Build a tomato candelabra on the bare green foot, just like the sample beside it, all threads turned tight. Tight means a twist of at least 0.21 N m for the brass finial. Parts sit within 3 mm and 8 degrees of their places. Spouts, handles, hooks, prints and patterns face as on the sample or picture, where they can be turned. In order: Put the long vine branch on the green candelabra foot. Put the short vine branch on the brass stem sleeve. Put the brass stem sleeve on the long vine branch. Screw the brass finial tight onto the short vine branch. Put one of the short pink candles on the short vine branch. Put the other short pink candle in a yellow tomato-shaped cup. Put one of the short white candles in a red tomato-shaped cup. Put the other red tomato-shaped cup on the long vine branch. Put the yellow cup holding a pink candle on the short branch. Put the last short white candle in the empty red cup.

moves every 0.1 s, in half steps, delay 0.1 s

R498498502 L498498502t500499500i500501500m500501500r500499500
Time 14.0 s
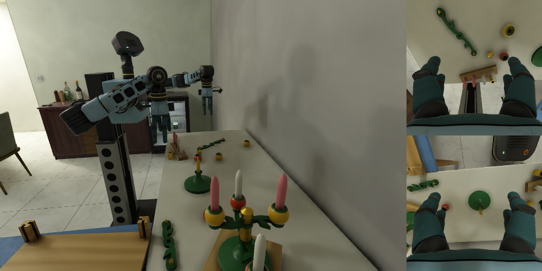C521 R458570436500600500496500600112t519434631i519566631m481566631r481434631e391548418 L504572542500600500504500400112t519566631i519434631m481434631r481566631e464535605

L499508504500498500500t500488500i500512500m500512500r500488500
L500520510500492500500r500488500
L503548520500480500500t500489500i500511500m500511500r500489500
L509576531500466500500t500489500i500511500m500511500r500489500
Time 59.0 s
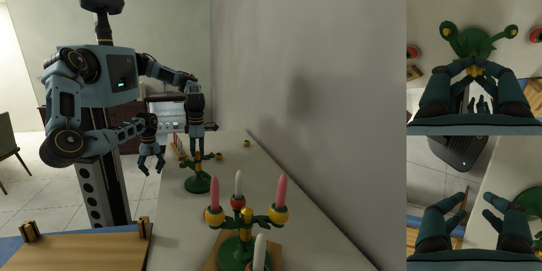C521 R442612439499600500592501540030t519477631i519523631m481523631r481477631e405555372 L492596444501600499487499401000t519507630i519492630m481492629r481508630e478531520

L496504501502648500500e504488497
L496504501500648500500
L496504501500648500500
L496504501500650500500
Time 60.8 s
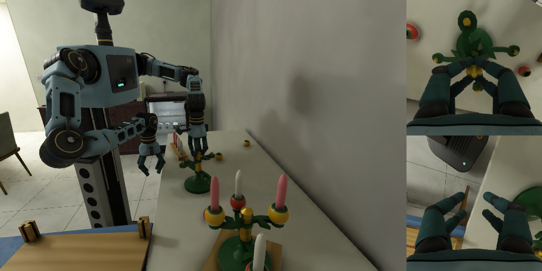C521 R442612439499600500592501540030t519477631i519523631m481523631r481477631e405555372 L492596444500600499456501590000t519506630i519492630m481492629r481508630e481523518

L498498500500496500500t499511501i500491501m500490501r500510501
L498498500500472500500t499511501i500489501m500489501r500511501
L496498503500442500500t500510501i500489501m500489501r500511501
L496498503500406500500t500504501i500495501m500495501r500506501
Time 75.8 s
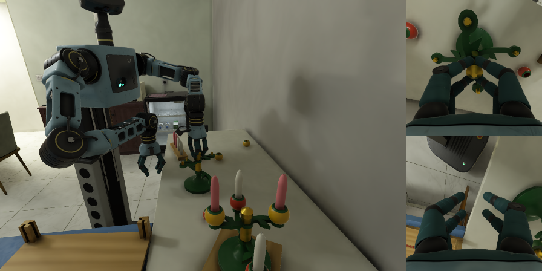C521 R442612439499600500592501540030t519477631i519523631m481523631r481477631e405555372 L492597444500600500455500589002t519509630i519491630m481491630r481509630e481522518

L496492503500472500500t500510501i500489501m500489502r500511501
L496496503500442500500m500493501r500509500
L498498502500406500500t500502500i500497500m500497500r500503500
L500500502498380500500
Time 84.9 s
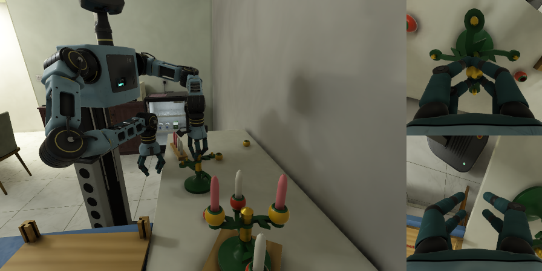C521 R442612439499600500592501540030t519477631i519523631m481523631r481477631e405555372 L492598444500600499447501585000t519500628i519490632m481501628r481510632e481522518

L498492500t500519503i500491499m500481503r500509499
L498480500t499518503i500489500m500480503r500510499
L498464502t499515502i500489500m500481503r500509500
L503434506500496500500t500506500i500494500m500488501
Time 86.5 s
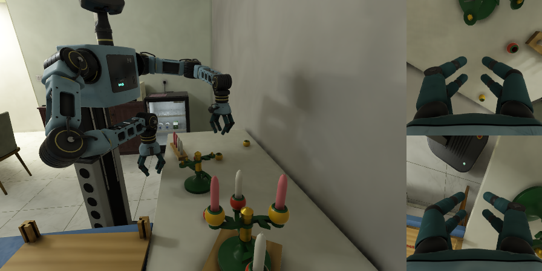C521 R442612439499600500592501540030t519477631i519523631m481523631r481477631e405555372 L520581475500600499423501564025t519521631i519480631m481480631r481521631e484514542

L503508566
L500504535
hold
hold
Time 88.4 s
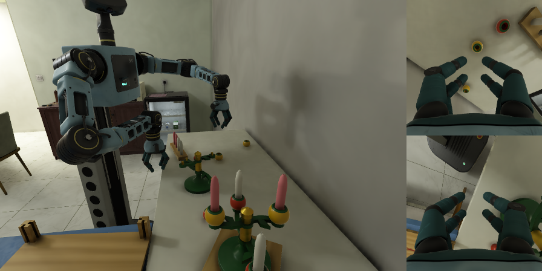C521 R446612451499600501588500548030t519477631i519523631m481523631r481477631e412555380 L521583508500600500416500554025t519521631i519480631m481480631r481521631e476514566

B491546567
B491542562
B493535551
B495524535
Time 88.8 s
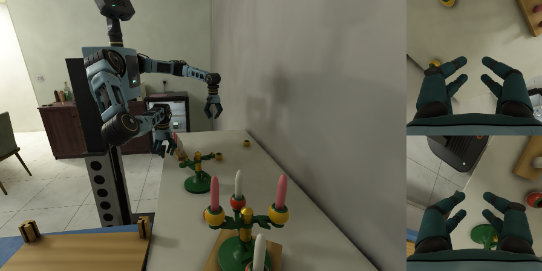C521 R449612483499600499578501563030t519477631i519523631m481523631r481477631e430555405 L512583553500600499407501537025t519521631i519480631m481480631r481521631e458514599

B498511517
hold
hold
hold
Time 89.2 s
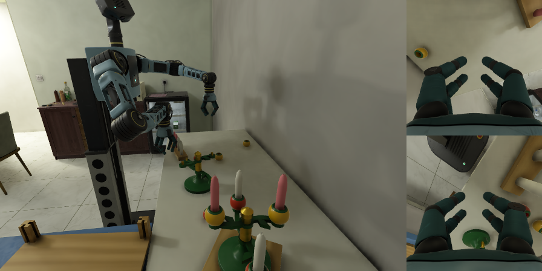C521 R449612490499600500575501566030t519477631i519523631m481523631r481477631e434555415 L509583562500600499406501533025t519521631i519480631m481480631r481521631e451514610

hold
hold
hold
hold
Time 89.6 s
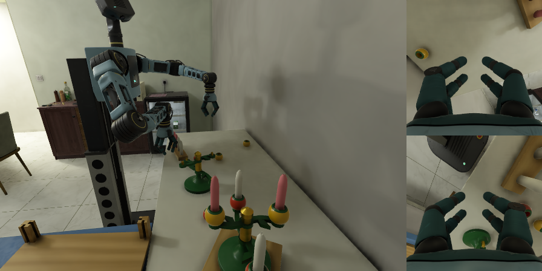C521 R449612490499600500575501566030t519477631i519523631m481523631r481477631e435555415 L509583562500600499406500533025t519521631i519480631m481480631r481521631e451514610

hold
R494496511500502500500t500495500i500504500m500504500r500496500
R486490529500504500500t500493500i500507500m500507500r500493500
R475480559500510500500
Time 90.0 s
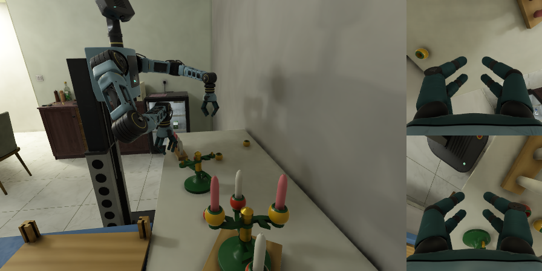C521 R449612490499600500575501566034t519475631i519525631m481525631r481475631e435555415 L509583561500600499406500533025t519521631i519480631m481480631r481521631e451514610

R468472586500514500500
R467464609500520500500
R475460620500524500500
R495456620500530500500
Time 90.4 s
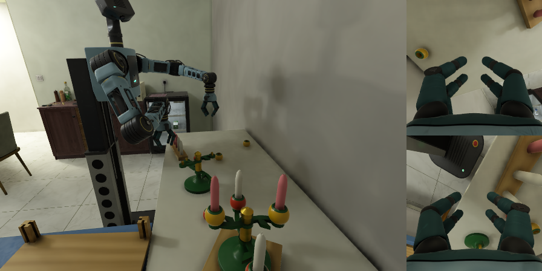C521 R444607505499600499581501559044t519470631i519530631m481530631r481470631e436562427 L509583562500600499406500533025t519521631i519480631m481480631r481521631e451514610

R517456619500534500500e531510629
R543460613502534500500e559480614
R562468603502532500500e578456595
R565490585502528500500e569452572
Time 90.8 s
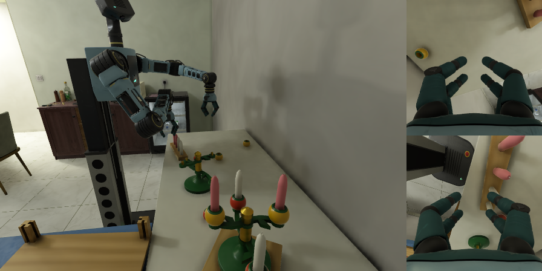C521 R448600526499600499591502542044t519470631i519530631m481530631r481470631e441565450 L509583562500600499406500533025t519521631i519480631m481480631r481521631e451514610

R557510562502524500500e541466552
R534522537502518500500
R517520515
R505514503
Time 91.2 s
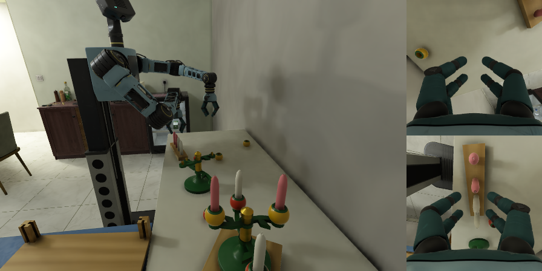C521 R457601537498600499596502529044t519470631i519530631m481530631r481470631e450559461 L509583562500600499406500533025t519521631i519480631m481480631r481521631e451514610

R499508496
R499504496
hold
hold
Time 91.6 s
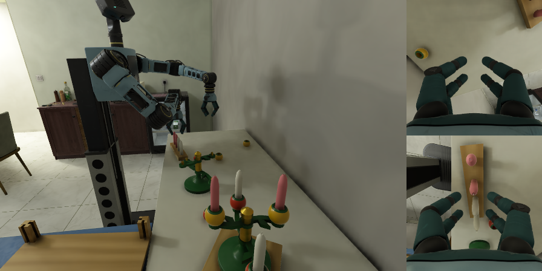C521 R457603537498600500596502529044t519470631i519530631m481530631r481470631e450559461 L509583562500600499406500533025t519521631i519480631m481480631r481521631e451514610

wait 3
R497500496
R499500494
hold
hold
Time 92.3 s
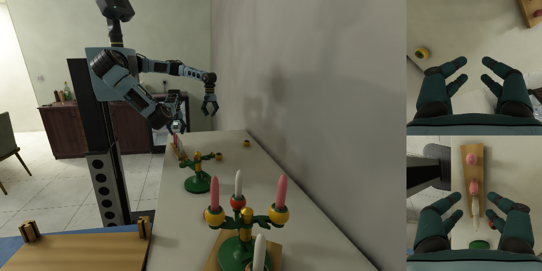C521 R457603536499600500596501529044t519470631i519530631m481530631r481470631e450559461 L509583562500600499406500533025t519521631i519480631m481480631r481521631e451514610

R498498498
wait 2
R497516496502502498500t500505500i500495500m500495500r500505500 L498498498t500509500i500490500m500490500r500509500
R497532494 L498496498
R497546492502502498500t500506500i500495500m500495500r500505500 L498498498r500508500
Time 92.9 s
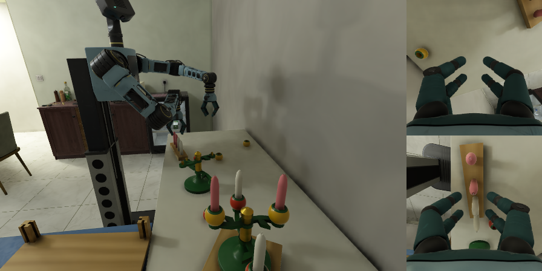C521 R457604536499600500596501528040t519473631i519528631m481528631r481472631e450559461 L509583562500600499406500533033t519525631i519476631m481476631r481524631e451514610

R497544494502500498500t500506500i500494500m500495500r500505500 Lt500503500
R497532496t500506500i500494500m500494500r500505500
R498516498t500506500i500494500m500495500r500505500
Rt500506500i500494500m500495500r500505500
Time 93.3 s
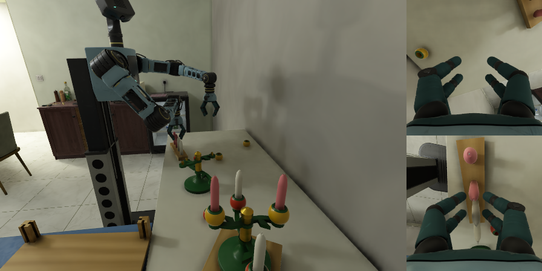C521 R457611536500600501596500528026t519480631i519521631m481522631r481478631e448561459 L509583562500600499406500533044t519530631i519470631m481470631r481530631e451514610

Rt500506500i500494500m500495500r500505500
Rt500506500i500494500m500495500r500505500
Rt500506500i500494500m500495500r500505500
Rt500500499i500499499m500495500r500505500
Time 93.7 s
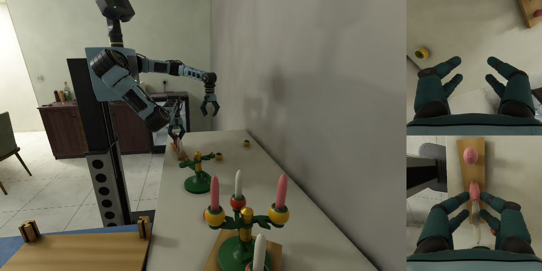C521 R457611536500600501596500528015t519486632i519517632m481517631r481483631e447561459 L509583562500600499406500533044t519530631i519470631m481470631r481530631e451514610

Rm500495500r500505500
Rm500495500r500505500
Rm500495500r500505500
Ri500499500m500495500r500505500
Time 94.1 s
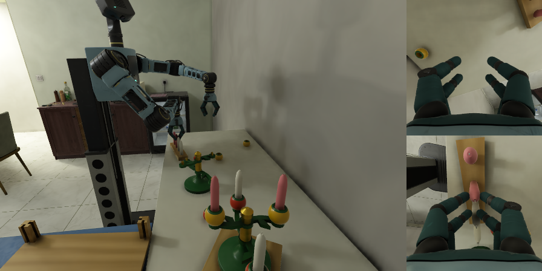C521 R457612536500600501596500528016t519485631i519517631m481511631r481489631e447561459 L509583562500600499406500533044t519530631i519470631m481470631r481530631e451514610

Rm500494500r500505500
Rr500505500
Rt500503499i500495498m500496498r500503498 L498496498
Rt500506498i500490496m500492495r500508496 L496484501
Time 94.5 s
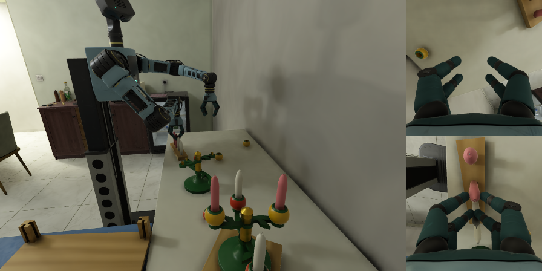C521 R457612536500600501596500528016t519485631i519517631m481507632r481493632e447561459 L509583562500600499406500533044t519530631i519470631m481470631r481530631e451514610

R498498498t500505498i500492497m500494496r500506496 L491470506
R498484498i500492498m500493497r500506497 L473454523500498500500
R498466498r500506497 L451450547500496500500
R502432498t500505499m500493497 L428464569
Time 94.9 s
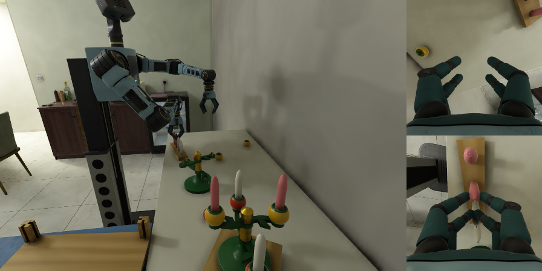C521 R457610536500600501596500528013t519486630i519516631m481506631r481494630e448561459 L507578564500600499406501533044t519530631i519470631m481470631r481530631e449512612

R510408496500496500500i500492497r500507497 L412488583502496502500
R542404495500492500500t500506498i500491496m500492496r500508496e542464507 L403512587502496502500
R577420489498490500500t500507498i500489496m500490496r500509496e561444500 L398526580
R609452486498488500500t500508497i500487495m500489494r500511495e562438496 L389536555500494502500
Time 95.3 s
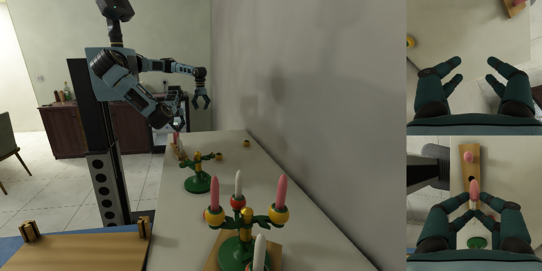C521 R461596535500600502595499531013t519486631i519515631m481506630r481494630e451558460 L493576578501600500405501531044t519530631i519470631m481470631r481530631e436510626

R625480482500488500500t500509496i500486494m500487493r500512494e552444496 L385540525501494504500
R630500477500488500500t500510496i500484494m500486493r500514493 L384540483501494504500
R628508467500488500500m500486493 L388538447501494504500
R624514451500488498500i500484493 L400538421
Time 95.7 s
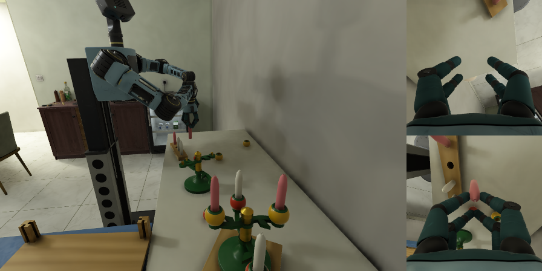C521 R482592532499600500593500537012t519487630i519515631m481505630r481494630e460548459 L474582582500600500404500528044t519530631i519470631m481470631r481530631e421511634

R619516438500486498500 L410540407500496502500
R611516423500486498500 L419550404500496502500
R603516412500486498500 L428560408
R594516404500490498500 L444570430
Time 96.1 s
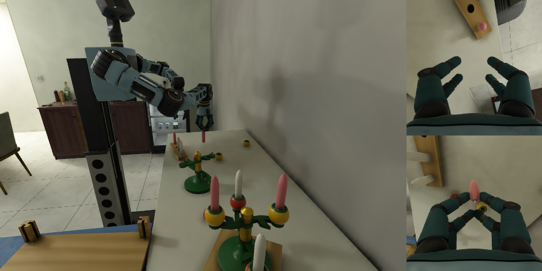C521 R503595522499600500589501545012t519487630i519515631m481505630r481494630e464543456 L459590567500600501403500525044t519530631i519470631m481470631r481530631e424515633

R585518401502492498500 L462570452500498500500e534538472
R572518409502492498500 L478554475e521526480
R558522422500492498500 L488534488e513512490
R538520447 L495516497
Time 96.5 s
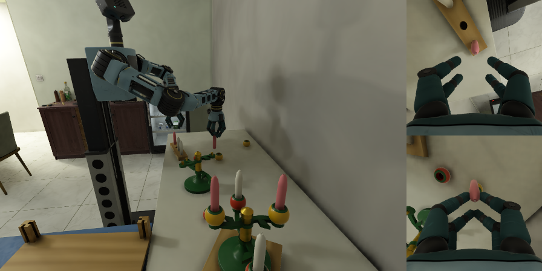C521 R517598506499600501587500550012t519487630i519515631m481505630r481494630e466541449 L452601559499600501403499524044t519530631i519470631m481470631r481530631e430522627

R521514470 L498508500
R508508489500498498500
R501504496
R498502498 L498498498
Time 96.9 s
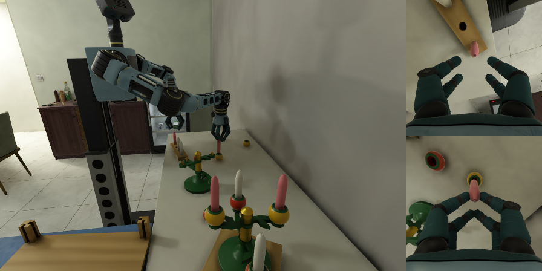C521 R522601501500600500586500551012t519487630i519515631m481505630r481494630e466540447 L452603559499600501403499524044t519530631i519470631m481470631r481530631e431523627

hold
hold
hold
R498500498502500500500 L497516496498498500500t500495500i500505500m500505500r500495500
R498502500504498499500 L495532495498498498500
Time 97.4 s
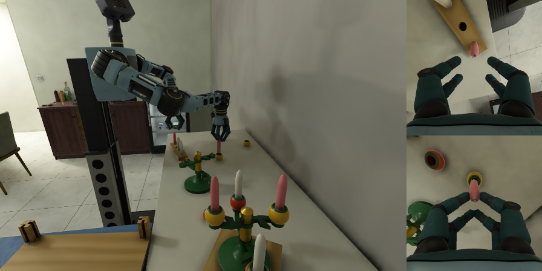C521 R522601501500600500586500552012t519487630i519515631m481505630r481494630e466540447 L452603559499600501403499524044t519530631i519470631m481470631r481530631e431523627

R498508498 L495546495t500495500m500505500
R498514498 L495546497t500495500i500504500m500505500r500495500
R498518498 L498532498t500495500i500504500m500505500r500495500
R498518500 Lt500495500i500504500m500505500r500495500
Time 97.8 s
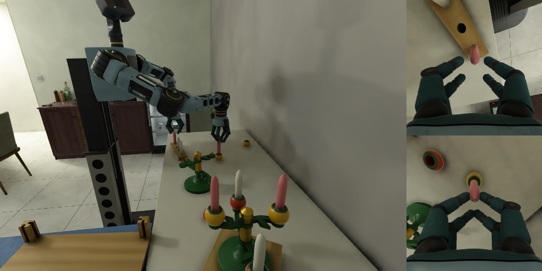C521 R522603501500600502585499552012t519487630i519515631m481505630r481494630e465541447 L452610558500600500403500523031t519523631i519475631m481476631r481524631e431526626

Lt500495500i500504500m500505500r500495500
Lt500495500i500504500m500505500r500495500
Lt500495500i500504500m500505500r500495500
Lt500495500i500504500m500505500r500495500
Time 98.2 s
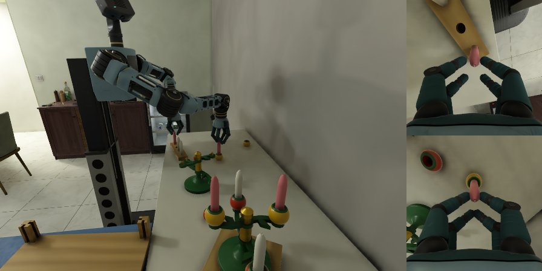C521 R522605501501600502585499552012t519487630i519515631m481505630r481494630e465541448 L452611558500600500403500523021t519517631i519480631m481482631r481518631e431527625

Lt500495500i500504500m500505500r500495500
Lt500495500i500504500m500505500r500495500
Lt500500499i500499500m500505500r500495500
Lt500501499m500505500r500495500
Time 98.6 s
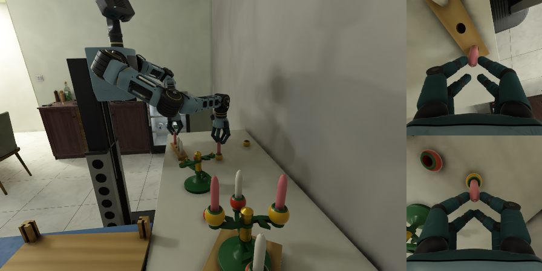C521 R522605501500600502585499552012t519487630i519515631m481505630r481494630e465541448 L452611558500600500403500523014t519512632i519482631m481487631r481513631e431527625

R498500498 Lm500505500r500495500
Lm500505500r500495500
L498500498m500505500r500495500
Lt500498500i500504499m500503499r500497499
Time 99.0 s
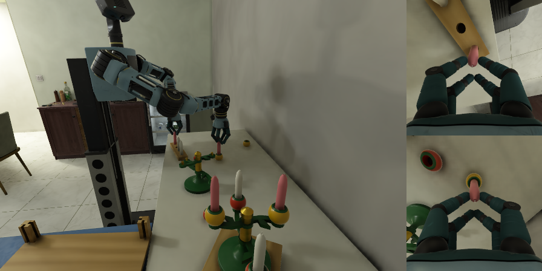C521 R522605501500600502585499552012t519487630i519515631m481505630r481494630e465541448 L452611558500600500403500523017t519514631i519481631m481493631r481507631e431527625

Lt500494498i500510497m500508496r500492496
Lt500498500i500502500m500503499r500497499
Lt500497499i500505499m500507498r500494498
R498500498 L498498500t500494497i500511496m500512494r500488494
L498486500t500490495i500516493m500517491r500483491
L498470500t500491496i500515494
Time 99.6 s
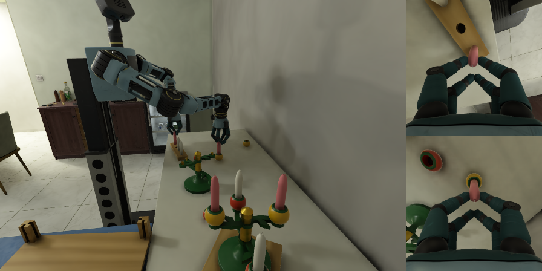C521 R522605501500600502585499552012t519487630i519515631m481505630r481494630e465541448 L452611558500600500403500523013t519512630i519483631m481494631r481506631e431527625

L500444498
L500426498
L498428498
L498444498
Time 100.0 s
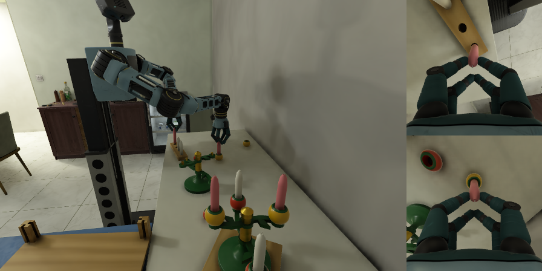C521 R522605501500600502585499552012t519487630i519515631m481505630r481494630e465542448 L452604558500600499403500523012t519512630i519484630m481495631r481506631e430524627

L498468498
hold
hold
hold
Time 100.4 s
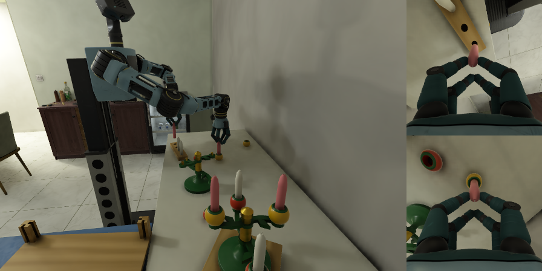C521 R522605501500600502585499552012t519487630i519515631m481505630r481494630e465542448 L452596558500600500403500523012t519512630i519484630m481495631r481506631e430521628

hold
hold
L498500498
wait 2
Rt500517492i500474486m500476485r500524485 L498500498
R498502498t500526485i500462474m500465472r500536472
R498506498t500527483i500459471m500463468r500538469
R496510501m500463468r500537469
R496514501i500459470
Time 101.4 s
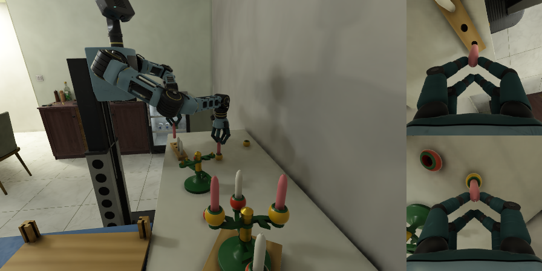C521 R522606501501600502585498552010t519488629i519514630m481504630r481495630e465542448 L452597558500600500403500523012t519512630i519484630m481495631r481506631e430521628

R496514501t500526485
hold
R498506498
R498502498
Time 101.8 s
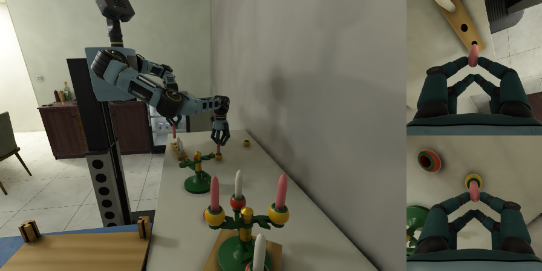C521 R521608501500600502585499552010t519488629i519514630m481504630r481495630e465542448 L452597558500600500403500523012t519512630i519484630m481495631r481506631e430521628

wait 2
R498504500
R496506501
R496508501
R496508501
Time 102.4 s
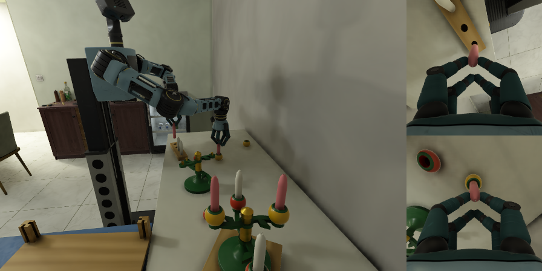C521 R521608501500600502585499552010t519488629i519514630m481504630r481495630e465542449 L452597558500600500403500523012t519512630i519484630m481495631r481506631e430521628

hold
hold
hold
hold
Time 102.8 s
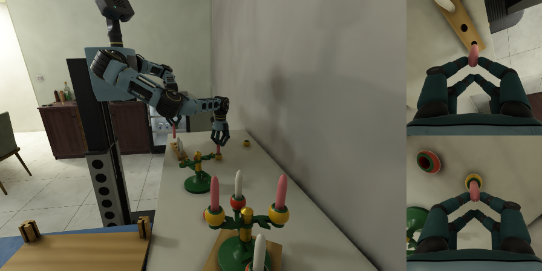C521 R521609501501600502585498552010t519488629i519514630m481504630r481495630e465543449 L452597558500600500403500523012t519512630i519484630m481495631r481506631e430521628

hold
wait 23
R498494498
R498478498
R498448498
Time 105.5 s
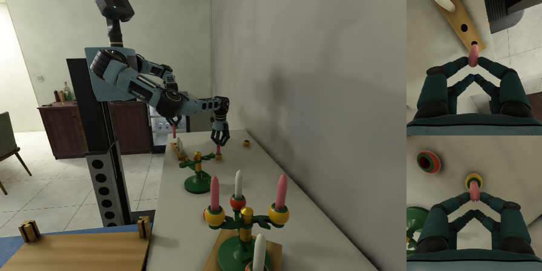C521 R521608501500600502585498552010t519488629i519514630m481504630r481495630e465543449 L452597558500600500403500523012t519512630i519484630m481495631r481506631e430521628

R498424498
R498424498
R498442498
R498468498t500525486i500459469
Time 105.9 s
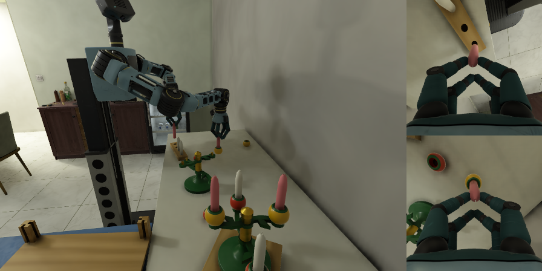C521 R521597501501600502585498552010t519488629i519514630m481504630r481495630e466540446 L452597558500600500403500523012t519512630i519484630m481495631r481506631e430521628

hold
hold
hold
hold
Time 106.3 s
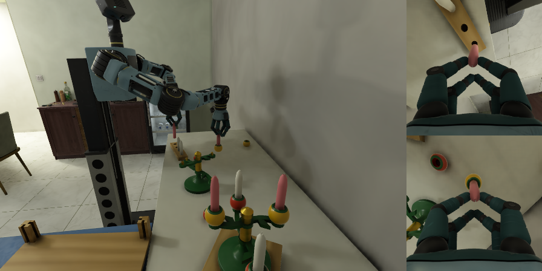C521 R521595501501600502585499552010t519488629i519514630m481504630r481495630e466539446 L452597558500600500403500523012t519512630i519484630m481495631r481506631e430521628

B501500499
R498498498 B505501490
B513502474
B522504456
B529505443
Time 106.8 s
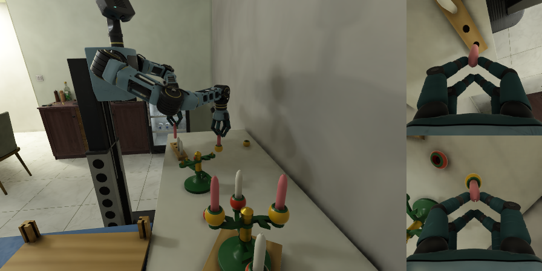C521 R522594498501600502587498550010t519488629i519514630m481504630r481495630e467539444 L455596556500600500403500526012t519512630i519484630m481495631r481506631e436521627

B533505435
B533505433
L495498497500500500500 B530504438
B524504450
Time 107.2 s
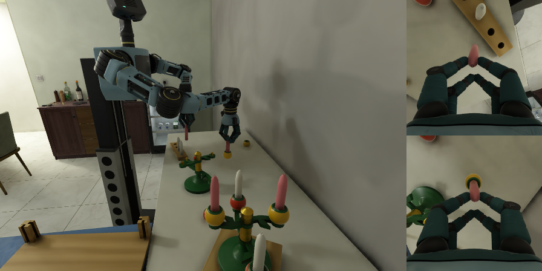C521 R532595477501600502594499534010t519488629i519514630m481504630r481495630e466539434 L476597546500600500409500543012t519512630i519484630m481495631r481506631e468521619

B517503467
B507501485
hold
hold
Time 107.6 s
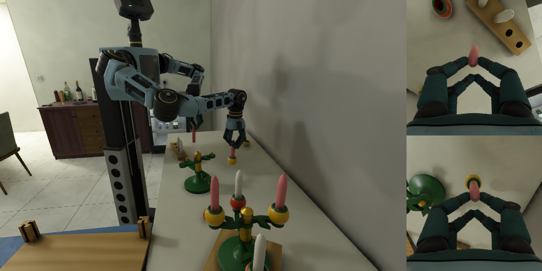C521 R534595462501600502597499524010t519488629i519514630m481504630r481495630e465539427 L486597538499600500415500552012t519512630i519484630m481495631r481506631e486521612

hold
hold
hold
hold
